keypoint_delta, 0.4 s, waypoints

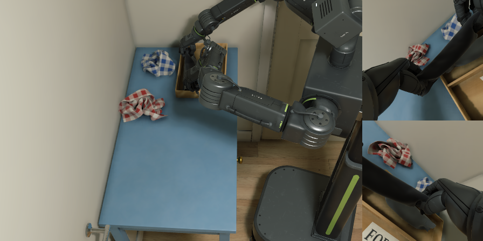R -66 1261 1304, 5 100 0, -100 5 6, 0, tips 14 38 102, 18 51 106, 4 50 105, -10 45 103, -23 47 92. L -43 1260 1135, 9 100 0, 100 -9 -2, 0, tips 15 -39 101, 18 -52 105, 4 -49 104, -10 -46 103, -23 -47 92. Base. Camera 2154, -6 79 60, 100 8 0

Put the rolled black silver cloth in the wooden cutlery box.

R500500500495500500504500499t500512494i499488496m500496498r500500500l500500500 L500500500t500490496i499511496m499503499r500500500l500500500 B500506472
